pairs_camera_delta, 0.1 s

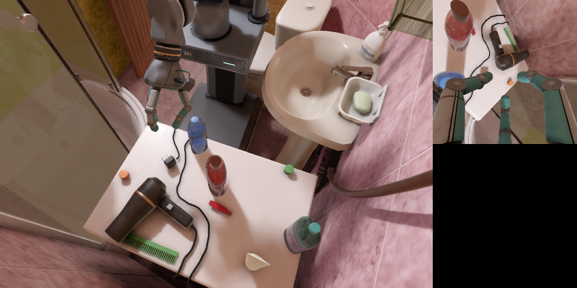R -135 -54 626, -16 91 39, -96 -6 -26, 50, tips 0 -33 147, 29 16 146, -29 17 146. Camera 741, -2 -48 -88

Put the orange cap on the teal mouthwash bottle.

position x=-40 y=+16 z=+43 rotation rx=-3.0 ry=-3.5 rz=-9.4 grip=+1 thumb thumb_x=+0 thumb_y=+1 thumb_z=+0 index index_x=+0 index_y=+0 index_z=+0 middle middle_x=+0 middle_y=+0 middle_z=+0
